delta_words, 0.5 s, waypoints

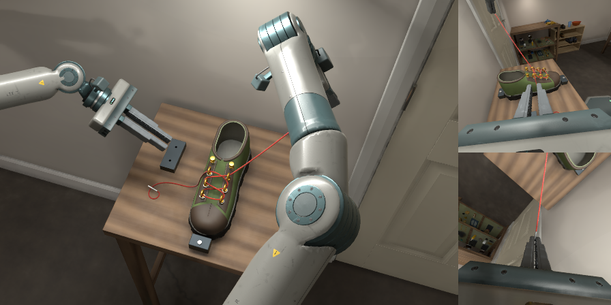R 222 948 718, 48 87 13, -27 0 96, 3. L -148 1115 717, 80 50 -34, -39 0 -92, 13. Base. Camera 1279, 1 85 53, 100 -1 0

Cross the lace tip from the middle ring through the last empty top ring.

R left 18 down 195 away 11 tipnear 6 ccw 5 tipleft 19 close 3 B500500500
